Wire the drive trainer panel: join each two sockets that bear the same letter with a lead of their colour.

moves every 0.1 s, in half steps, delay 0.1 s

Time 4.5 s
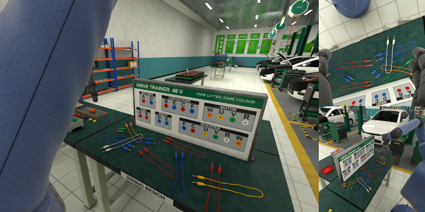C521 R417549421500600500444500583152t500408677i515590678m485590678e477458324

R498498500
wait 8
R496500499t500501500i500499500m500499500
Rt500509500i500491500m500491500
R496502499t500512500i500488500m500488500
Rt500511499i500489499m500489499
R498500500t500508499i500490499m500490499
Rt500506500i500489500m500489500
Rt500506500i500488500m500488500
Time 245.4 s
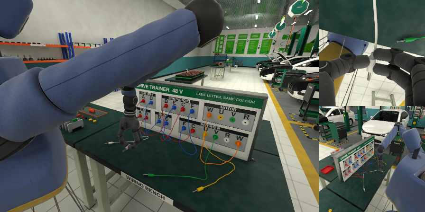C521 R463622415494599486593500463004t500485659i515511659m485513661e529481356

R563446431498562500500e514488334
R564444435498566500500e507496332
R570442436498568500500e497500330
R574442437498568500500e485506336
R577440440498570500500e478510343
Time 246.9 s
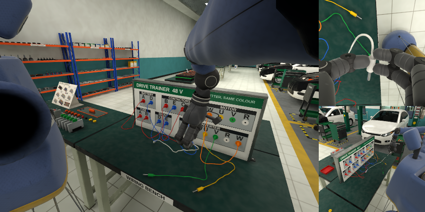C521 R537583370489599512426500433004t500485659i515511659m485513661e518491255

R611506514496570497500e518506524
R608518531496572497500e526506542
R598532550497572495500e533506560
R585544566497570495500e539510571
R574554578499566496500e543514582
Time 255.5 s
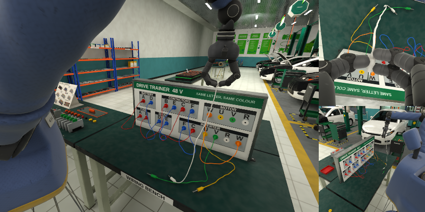C521 R564532404504599512408499538004t500485659i515511660m485513661e508450292

R522486584
R519490571
R515492558
R510494541t500519488i500486492m500483490
R505494527t500516490i500489494m500485492
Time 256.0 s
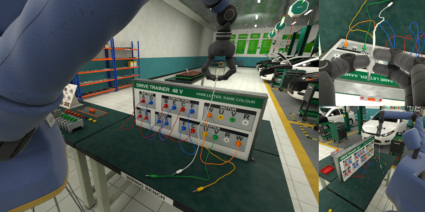C521 R570530424504599512408499538004t500485659i515511660m485513661e511448315

R500496512t500515490m500486492
R497496504500500498500
hold
hold
R496498501
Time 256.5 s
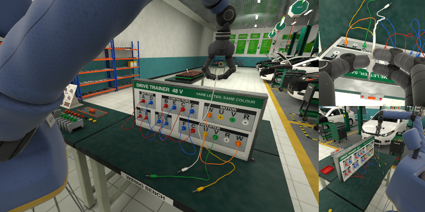C521 R571530427505599513408500538004t500485659i515511660m485513661e511448319

hold
hold
hold
hold
hold
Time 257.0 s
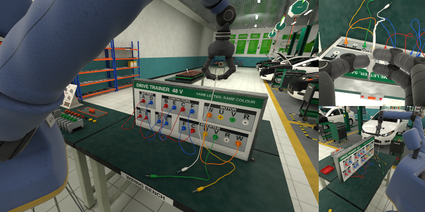C521 R571530427505599513408500538004t500485659i515511660m485513661e511449319

hold
hold
hold
hold
hold
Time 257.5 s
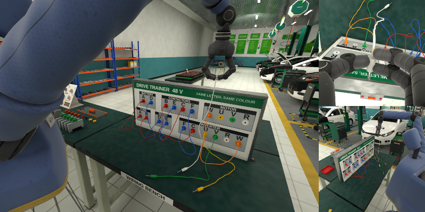C521 R571530427505599513408500538004t500485659i515511660m485513661e511449319

hold
R503502494
R511510486
R523524474e513516486
R536538460e519522477
R546552444e527534465
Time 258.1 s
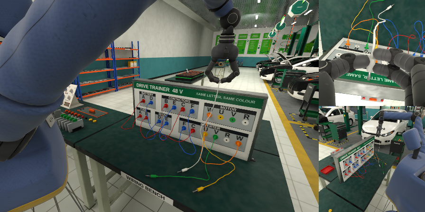C521 R576534423505599513407500538004t500485659i515511660m485513661e512450317

R552566433e531544457
R547580426e530550449
R537590424e532552443
R524596429t500516490m500485492e530554441
R513602435t500518488i500487492m500483490e537574436
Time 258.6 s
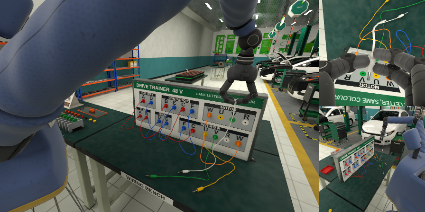C521 R589556404505599513407500538004t500485659i515511660m485513661e519461303

R504612448t500518489i500487493m500484491e542590443
R501618465t500516490i500489494m500485492
R496618497t500515490m500486492
R493616525t500516490i500488494m500485492e535558519
R492610549t500518488i500487492m500483490e536552544
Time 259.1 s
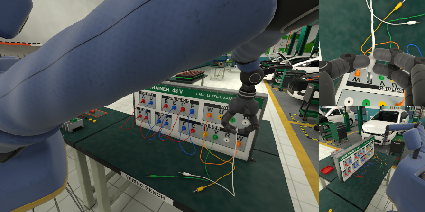C521 R590588395505599513407500538004t500485659i515511660m485513661e528480291

R496606562t500520486i500485491m500482489e537554560
R505602570t500521486m500481489e535554572
R510598573500502498500e533556580
R516586573e529556581
R521574567
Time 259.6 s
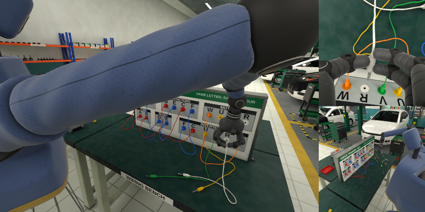C521 R592617413505599511408500539004t500485659i515511660m485513661e537493309

R524558564e524568566
R525544560e524580556
R524534552t500519487m500482490e519574549
R523524547m500482489e510552551
R520514543e504530552
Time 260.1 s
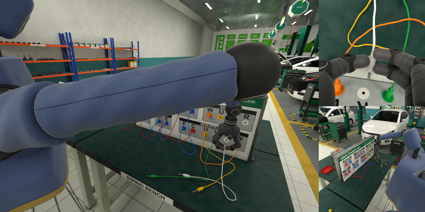C521 R600633430505599512408500539004t500485659i515511660m485513661e543511328

R517512540t500516490i500488494m500485492
R515508529t500515490i500489494
R508506520
R504500509
hold
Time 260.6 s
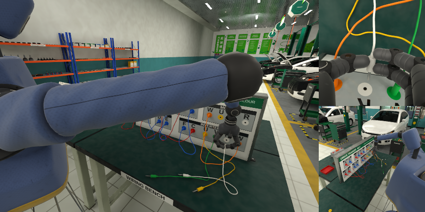C521 R604636437505599512408500539004t500485659i515511660m485513661e543514336

hold
hold
R500492510500504500500
R505488517500508500500
R508490524500508500500
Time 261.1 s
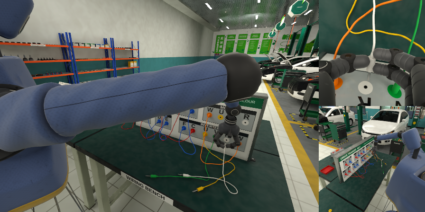C521 R604635438505599512409500540004t500485659i515511660m485513661e543514338

R509492524498506500500
R508496522498504500500
R507500518
R509500516
R510496520
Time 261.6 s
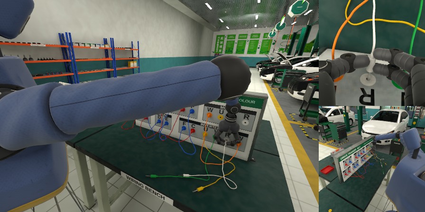C521 R607635443505599511410500544004t500485659i515511660m485513661e543516345

R511494525
R511494525t500516489i500488493
R511496527t500518488i500487492m500483490
R511494527t500520487i500485491m500481489
R513494529t500521485i500485491
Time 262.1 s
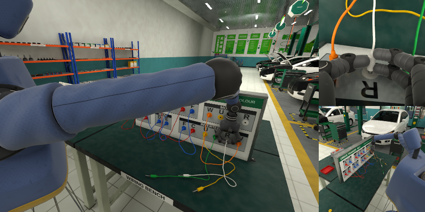C521 R610635448505599511410500544005t500485660i515511659m485513661e542518353

R511496525t500521485i500484491
hold
R507494516
hold
hold
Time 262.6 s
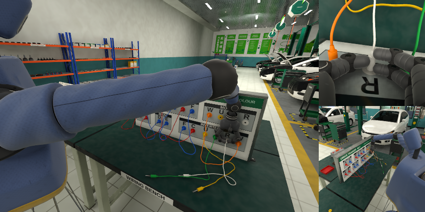C521 R611635450505599511410500545004t500485660i515511660m485513661e541519356

R502494509t500519487i500486492m500483490
R497494504t500508493i500496496m500493494
R496494501t500496498i500507500m500505498
R496492501t500491500i500511501m500510499
R492486498t500490502i500512502m500511500
R487482491t500493501i500507501m500510501
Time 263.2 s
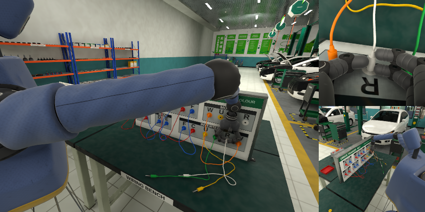C521 R611635450506599511410500544012t500481658i515516659m485516659e541518354

R480478478500498500500t500498499i500502500m500507500e502486478
R474474464500494500500m500501500
R465466450500482500500t500501500m500498500
R457462439500466500500
R448458433502446500500m500498500
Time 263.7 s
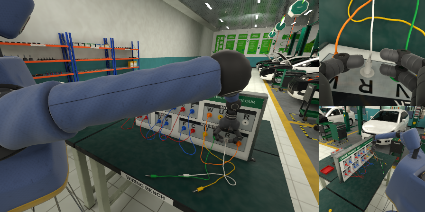C521 R606629442506599512408501538026t500475658i515523660m485525660e542512343

R443460430502428502500e501480413
R436466430502418502500
R430474433502416502500e496488426
R423482436502416502500e497496432
R420492441500418502500
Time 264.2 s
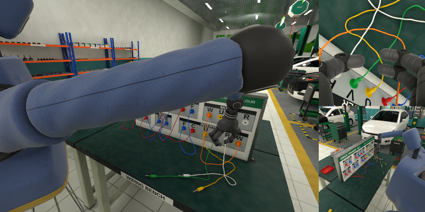C521 R590620424498599515403501474024t500476659i515523660m485523660e541503317

R416504449500418502500e496498458
R411516456499416504500e501516465
R412528462499416504500
R414538469499418504500
R413546475499416504500
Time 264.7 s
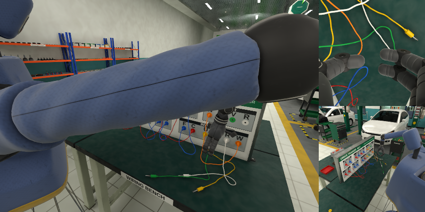C521 R568623410488599509449501414024t500476659i515523660m485523660e540503304

R416552479499418504500e509528514
R420564482499428504500e513542517
R428574484499444504500e512538523
R445572489500466502500
R465564493500484500500e513550509
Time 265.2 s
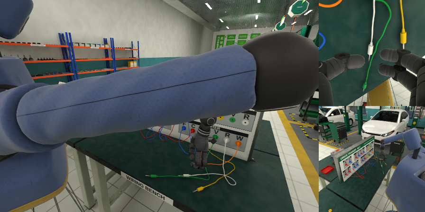C521 R547640403483598497516500401024t500476659i515523660m485523660e542509308

R480546496e511552496
R492528498e508544491
R496510499
hold
R497496504
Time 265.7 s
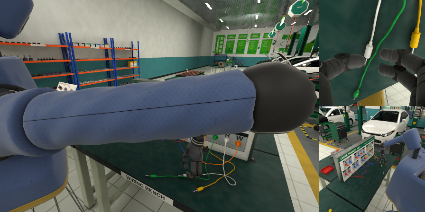C521 R542652402483598496523500403024t500476659i515523660m485523660e544518308

hold
hold
hold
R513498507500506500500
R528500512498512502500
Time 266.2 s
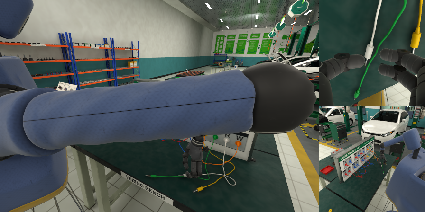C521 R542652403483598496522500403024t500476659i515523660m485523660e544518308

R538506514
R540512512500504500500
R539516510
R533518509
R521522506
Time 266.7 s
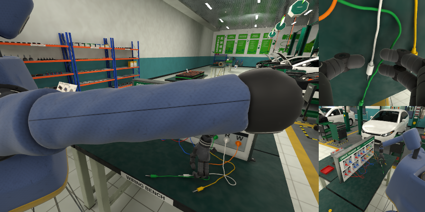C521 R553655406481598497517500401024t500476659i515523660m485523660e545521313

R510524502
R498520498
R491512496
R481504494
R473500491
